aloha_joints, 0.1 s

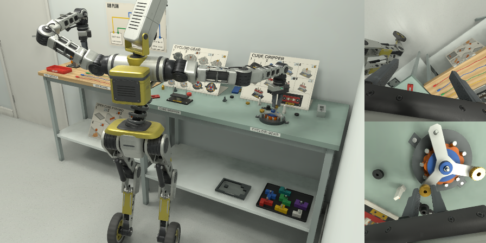R joints 37 85 -35 50 -94 89 105, 303 -705 69, 0 0 -100, -61 79 0, 24. L joints 22 121 -1 107 -55 102 -51, 285 426 317, 0 0 -100, 91 41 0, 110. Torso joints 402. Base. Camera -1472 -601 778, 88 22 -43, 24 -97 0
[0.391, 2.114, -0.024, 1.868, -0.959, 1.778, -0.898, 1.00, 0.638, 1.488, -0.618, 0.879, -1.636, 1.547, 1.841, 0.22, 0.402, 0.000, 0.000, 0.000]

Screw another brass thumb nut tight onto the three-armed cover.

[0.389, 2.115, -0.022, 1.868, -0.958, 1.778, -0.897, 1.00, 0.638, 1.482, -0.612, 0.871, -1.642, 1.548, 2.350, 0.00, 0.402, 0.000, 0.000, 0.000]
